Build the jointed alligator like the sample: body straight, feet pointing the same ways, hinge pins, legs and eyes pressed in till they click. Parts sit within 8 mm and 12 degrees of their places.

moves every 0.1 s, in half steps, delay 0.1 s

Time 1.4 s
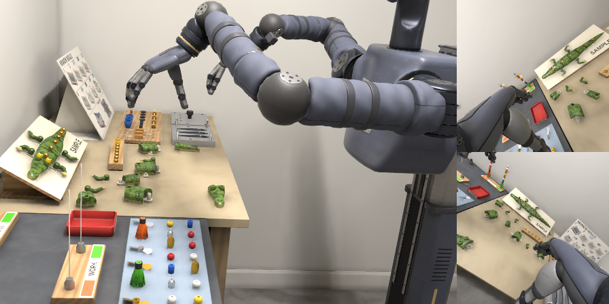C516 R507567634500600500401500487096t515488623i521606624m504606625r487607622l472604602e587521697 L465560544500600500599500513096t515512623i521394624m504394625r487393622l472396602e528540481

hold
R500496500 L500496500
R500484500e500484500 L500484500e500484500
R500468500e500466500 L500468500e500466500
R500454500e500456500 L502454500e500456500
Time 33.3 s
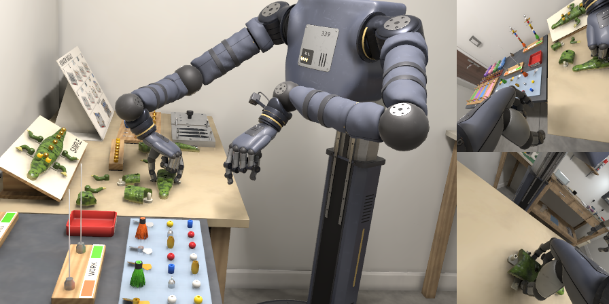C516 R467624595500600500600500503032t516515624i516577625m507545563r490543556l478542551e474566660 L517602549500600500581500558034t515487624i515420625m506457574r490459566l479461560e591553503

Rt500494500i500507500m500499505r500500503l501498502
Rt499496500i499505500m500499506r500499504l501497503
Rm500500506r500498507l500499504
Rm500500506r500499504l500499503
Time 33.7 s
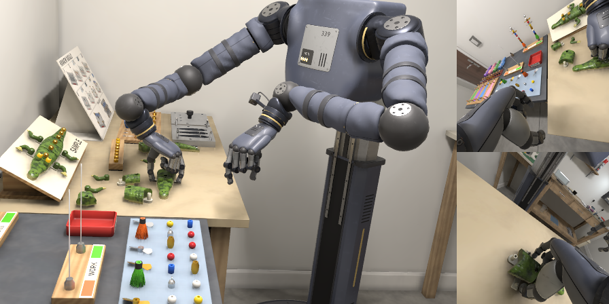C516 R467624595500600500600500503039t515510624i515583625m507544567r490542559l479539553e474566660 L517602549500600500581500558034t515487624i515420625m506457574r490459566l479461560e591553503

R500498500m500500505r500500504l500500502
R500486500t500501500m500499504r500500502l500500502
R498472498500502500500t500496500i500504500r500500502l501500502
R497460493500512500500t500495500i500506500r500500502
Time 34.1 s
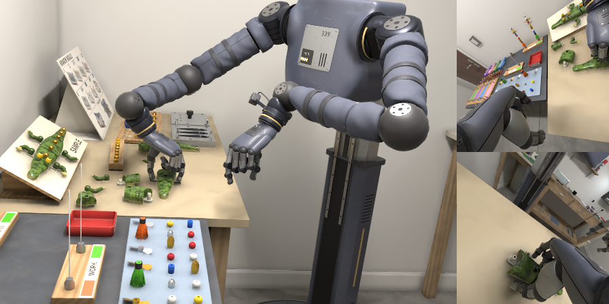C516 R467622595500600500600500503039t515510624i515583625m507543573r490541564l478539556e474566660 L517602549500600500581500558034t515487624i515420625m506457574r490459566l479461560e591553503

R494458489500522500500t500495500m500500501r500500502l501500502
R490468484500526500500
R489484482500530500500r500499501l500500502
R486492473500542500500
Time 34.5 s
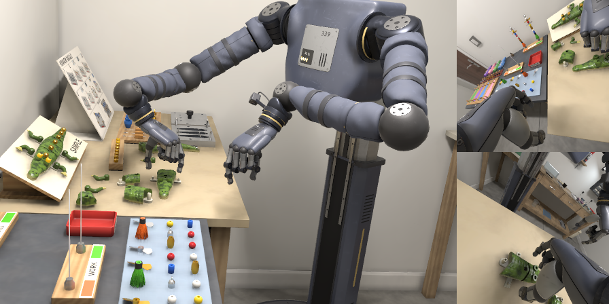C516 R465614591500600500599500483047t515505624i515589625m507543574r490541566l479539559e472564662 L517602549500600500581500558034t515487624i515420625m506457574r490459566l479461560e591553503

R483494467500556500500
R480496460500566500500
R477498458500572500500e505510517
R477498456500574500500e507510519
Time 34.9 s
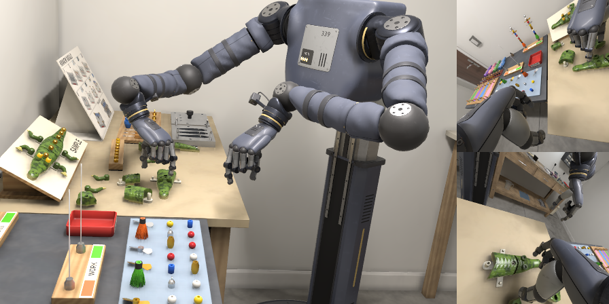C516 R461613583500600501580500440047t515504624i515589625m507543574r490540566l479539560e474566664 L517602549500600500581500558034t515487624i515420625m506457574r490459566l479461560e591553502

R477498456500574502500
R477500458498574502500
R477498458498574502500
R477498456500574500500
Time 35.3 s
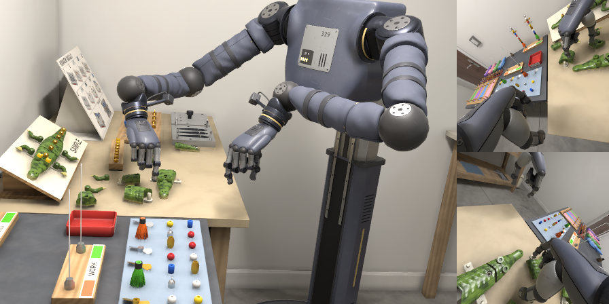C516 R456613574500600500537500407047t515504624i515589625m507543574r490540566l479539560e476569666 L517602549500600500581500558034t515487624i515420625m506457574r490459566l479461560e590553502

R477498456500574500500
R479500458500568502500
R482498463500560502500
R488498474500544502500
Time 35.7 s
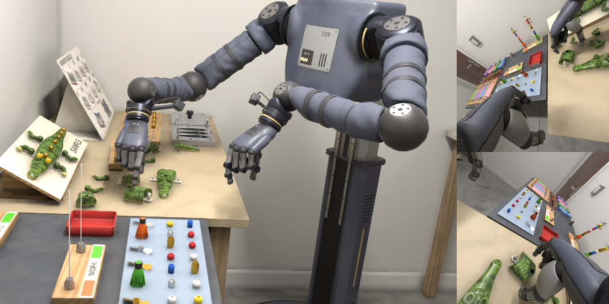C516 R451613565501600500487500401047t515504624i515589625m507543574r490540566l479539560e478572663 L517602549500600500581500558034t515487624i515420625m506457574r490459566l479461560e590553502

R492498485500528502500
R497500493
R500500498500504500500
hold
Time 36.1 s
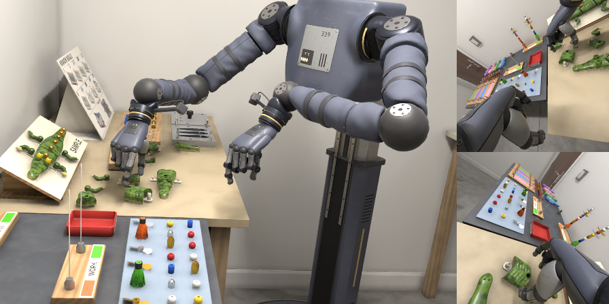C516 R450612562500600500474500403047t515504624i515589625m507543574r490540566l479539560e479573661 L517602549500600500581500558034t515487624i515420625m506457574r490459566l479461560e590553502

hold
R500510502
R502524502
R502538502
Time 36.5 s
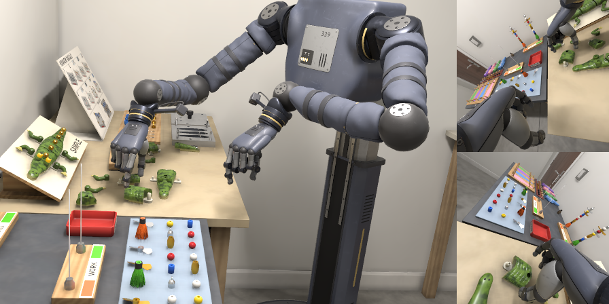C516 R450615563500600500474500403047t515504624i515589625m507543574r490540566l479539560e480573661 L517602549500600500581500558034t515487624i515420625m506457574r490459566l479461560e590553502

R500544500
R500540500500502500500
R502528500
R502516500
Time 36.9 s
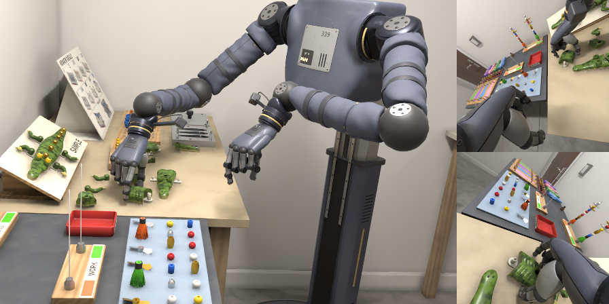C516 R450622563500600500473500404047t515504624i515589625m507543574r490540566l479539560e482575661 L517602549500600500581500558034t515487624i515420625m506457574r490459566l479461560e590553502

hold
hold
Rt500504500i500496500
Rt500505500i500495500
Rt500505500
